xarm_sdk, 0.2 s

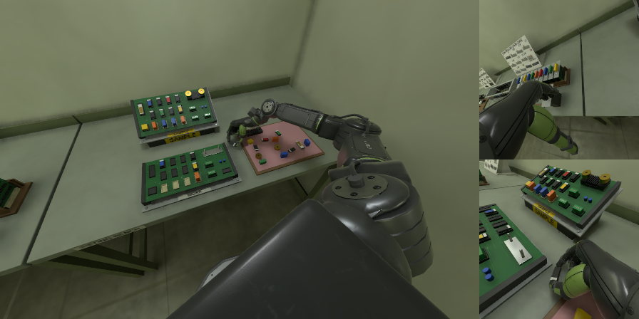R 520 -332 12, -12 50 -86, 97 22 0, 16, tips 15 26 124, 15 69 125, 7 45 64, -10 42 57, -22 41 52. L 438 379 263, -1 0 -100, -98 -20 1, 96, tips 15 12 123, 21 -106 124, 4 -106 125, -13 -107 122, -28 -104 102. Base. Head -36 51. Camera 83 -46 524, 51 -38 -77, -59 -80 0
right.set_servo_cartesian([520.1, -332.5, 12.3, -179.9, -30.8, 102.9])
right.set_gripper_position(139)
right.move_thumb(14.6, 26.3, 124.5)
right.move_index(15.4, 69.4, 125.3)
right.move_middle(6.6, 44.7, 64.3)
right.move_ring(-10.0, 42.3, 57.3)
right.move_little(-22.0, 41.5, 51.9)
left.set_servo_cartesian([438.0, 378.9, 262.6, 179.6, -0.2, -78.5])
left.set_gripper_position(850)
left.move_thumb(15.0, 12.0, 123.1)
left.move_index(21.1, -105.6, 124.2)
left.move_middle(4.0, -106.2, 125.3)
left.move_ring(-12.5, -106.9, 121.5)
left.move_little(-28.1, -104.4, 102.2)
base.move(0.0, 0.0, 0.0)
head.move(-36.5, 50.7)

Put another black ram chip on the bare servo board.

right.set_servo_cartesian([520.1, -332.1, 4.1, -180.1, -34.0, 103.7])
right.set_gripper_position(4)
right.move_thumb(15.4, 34.0, 122.5)
right.move_index(16.2, 62.4, 123.8)
right.move_middle(6.6, 44.8, 64.5)
right.move_ring(-10.0, 43.0, 56.8)
right.move_little(-21.4, 41.4, 51.7)
left.set_servo_cartesian([438.0, 379.0, 262.6, 179.7, -0.2, -78.5])
base.move(-0.2, -0.1, 0.0)
